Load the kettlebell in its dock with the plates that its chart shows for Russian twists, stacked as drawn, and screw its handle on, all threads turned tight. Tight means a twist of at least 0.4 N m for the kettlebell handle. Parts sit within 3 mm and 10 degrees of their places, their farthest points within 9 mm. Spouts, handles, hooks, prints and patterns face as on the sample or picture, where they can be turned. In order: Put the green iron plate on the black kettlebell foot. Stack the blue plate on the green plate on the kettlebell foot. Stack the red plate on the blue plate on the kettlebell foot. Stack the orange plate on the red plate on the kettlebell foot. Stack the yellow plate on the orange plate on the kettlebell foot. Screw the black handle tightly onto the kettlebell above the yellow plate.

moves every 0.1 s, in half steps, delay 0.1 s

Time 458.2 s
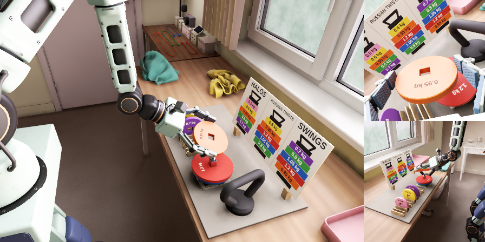C536 R526628401587549510498524403118e453508395

R506494483485480471500
R505498486485480471500
R504504484485480471500
R504514482487480471500
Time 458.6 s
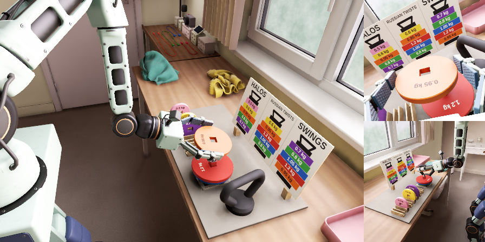C536 R527629398592532521519511402118e453524403

R503526486490482475500
R501530490493488485500
R502526496495496492500
R500514498
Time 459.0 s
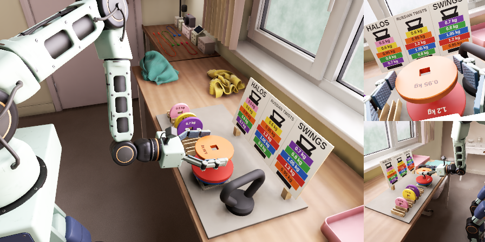C536 R528635396593520530531500405118e454541408

R498502498500500500500
hold
hold
R500506500
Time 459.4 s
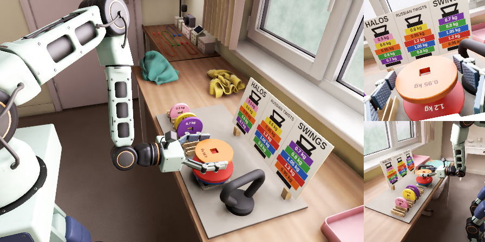C536 R528636395593520530531500405118e454542408

R498518500502500498500
R498532500
R498536498
R498536498
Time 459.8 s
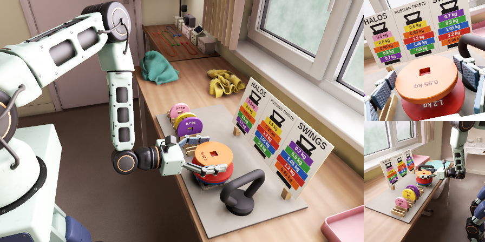C536 R528642396594518530531500405118e455549408

R498532498
R498520500
R500510500500500500511
R500502500
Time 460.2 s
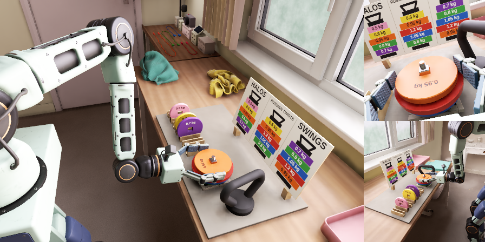C536 R528648396594518530531500405118e456555408

hold
hold
hold
hold
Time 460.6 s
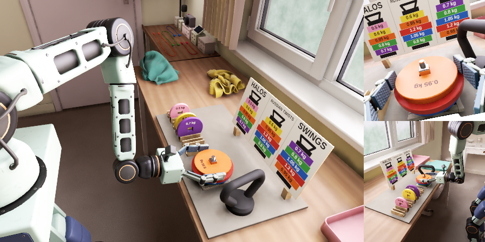C536 R528648396594518530531500405121e456555408

hold
hold
R500486500
R498466500500500500478
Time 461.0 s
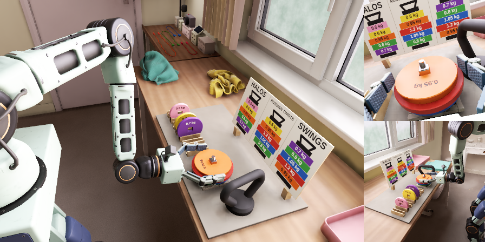C536 R528647396594518530531500405130e455554408

R498436502502502502500
R497416508505506508500
R496426520507512515500
R491450529512518523500
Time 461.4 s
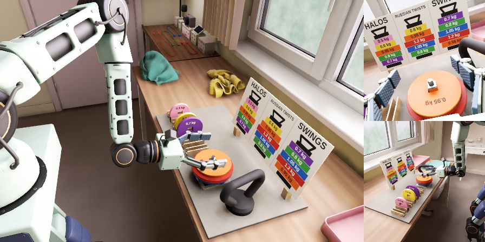C536 R527632398594523526526505404108e453533406

R489472533515522527500
R489488533515524529500
R489496535515522529500
R489502535513522529500
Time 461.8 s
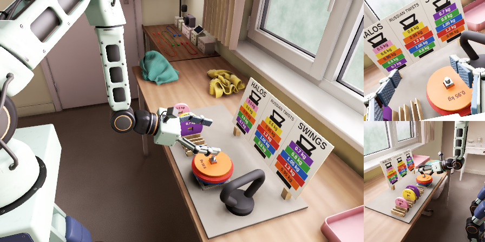C536 R525629404591538515509518402108e452516400

R489502535513522529500
R487502535515522529500
R487504535515520529500
R489504533515520527500
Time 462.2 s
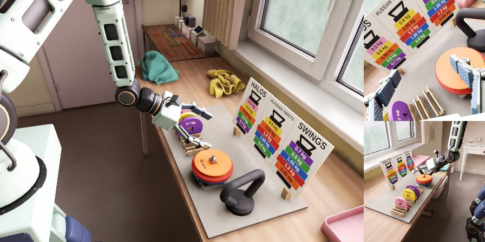C536 R522629413581558505485529405108e452504392

R489504533515522529500
R487504533515522529500
R487502535515522529500
R487502535513522529500
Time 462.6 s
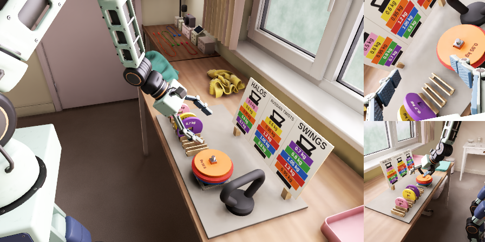C536 R519630419569572500466533412108e453500388

R487504535515522529500
R487504535515522529500
R487504533515522529500
R485504534515522529500
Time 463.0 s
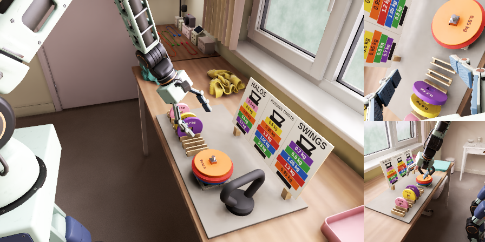C536 R516631428550586498442532425108e462499382

R485504536515522531500
R485502536515522531500
R487502535515522529500
R487502535517522529500
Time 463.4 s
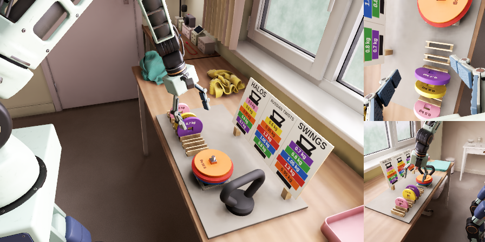C536 R513631436530595501424525440108e472502377

R487502535517522529500
R487504535515522529500
R485506536515520529500
R487508535515520529500
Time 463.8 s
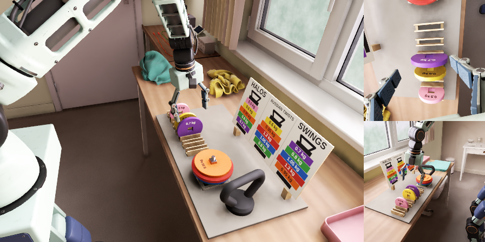C536 R511632443513599508413515454108e479507373

R489514533515520527500
R489522531512518523500
R492526521509512515500
R497526508505506508500
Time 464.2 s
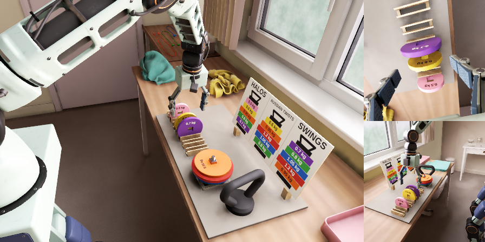C536 R508636450495598517405501468108e488517371

R498516502
hold
R500500500502500500500
hold
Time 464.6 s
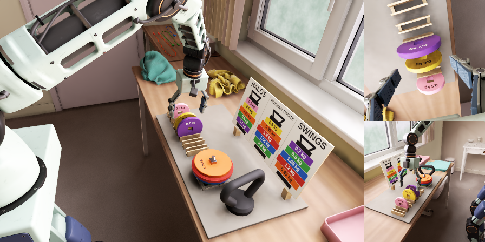C536 R508638451494598518405500469108e489518371

hold
R500518502
R500538502
R500556500
